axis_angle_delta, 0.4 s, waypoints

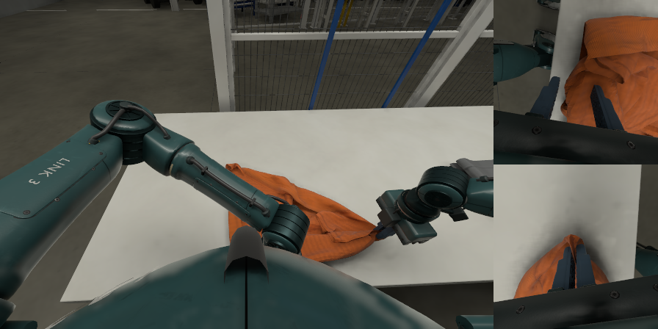R 310 -353 868, 1 0 -100, -100 -9 -1, 5. L 234 -60 862, 0 1 -100, 100 3 0, 44. Base. Head 0 48. Camera 108 0 1361, 67 0 -74, 0 -100 0

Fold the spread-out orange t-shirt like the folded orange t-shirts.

right position: 0.0 0.0 0.0; gripper: 0.2
left position: 0.0 -0.1 -1.8; rotation: -0.87 -0.49 0.06 0.1
head: -0.1 0.0
